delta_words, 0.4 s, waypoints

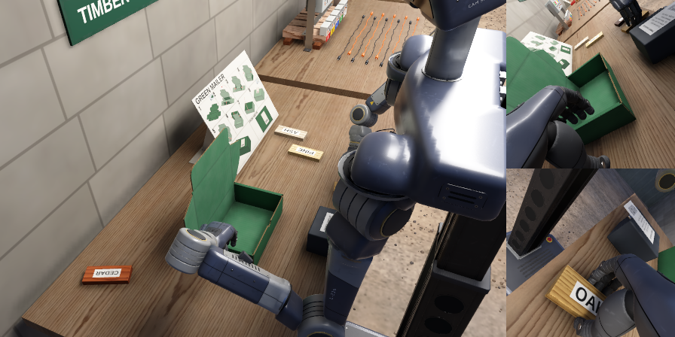R 321 901 1005, -9 100 1, -18 0 -98, 46, tips 15 17 124, 20 78 125, 3 78 125, -12 78 122, -28 74 109. L -72 791 644, 5 98 17, -27 17 -95, 63, tips 15 -8 124, 21 -85 125, 4 -86 125, -13 -86 122, -28 -88 110. Base. Camera 1767, -1 63 78, 100 1 0

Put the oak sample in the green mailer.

R up 80 away 10 tipaway 0 close 15t500514498i500494500m500494499r500498500l500499500 L right 0 tipaway 0 open 1t500500500i500500500m500500500r500500500 B500500500
